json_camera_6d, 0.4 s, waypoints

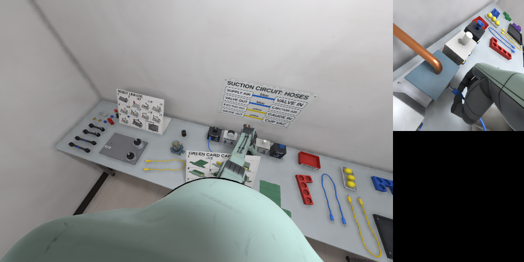R 344 154 1048, -33 47 82, 91 40 14, 0, tips 23 42 128, 25 68 130, 8 54 76, -14 52 67. Base. Head 20 55. Camera 993, 0 -58 -82
{"arm": {"position": [0.344, 0.154, 1.048], "rotation": [0.259, -0.790, 0.556, 0.906, 0.398, 0.143], "gripper": 0.000, "thumb": [0.023, 0.042, 0.128], "index": [0.025, 0.068, 0.130], "middle": [0.008, 0.054, 0.076], "ring": [-0.014, 0.052, 0.067]}, "base": [0.000, 0.000, 0.000], "head": [0.353, 0.953]}

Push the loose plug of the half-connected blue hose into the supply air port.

{"arm": {"position": [0.348, 0.148, 1.053], "rotation": [0.258, -0.790, 0.556, 0.907, 0.397, 0.143], "gripper": 0.000, "thumb": [0.025, 0.062, 0.119], "index": [0.030, 0.047, 0.116], "middle": [0.008, 0.053, 0.076], "ring": [-0.014, 0.052, 0.068]}, "base": [0.000, 0.000, 0.000], "head": [0.353, 0.953]}
